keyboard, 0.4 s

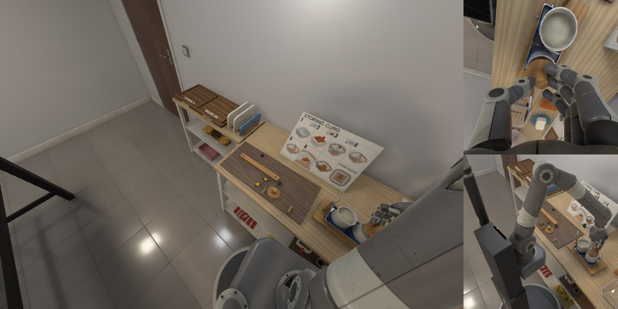R 594 654 142, 0 100 1, 44 -1 90, 21, tips 0 -22 176, 30 15 177, 0 22 179, -30 15 177. Base. Camera 835, 0 79 61, 100 0 0

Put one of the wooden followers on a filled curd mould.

> a1 f18 w1 q1 x15 thumb 0 -3 1 index 0 1 0 middle 0 2 0 ring 0 1 0
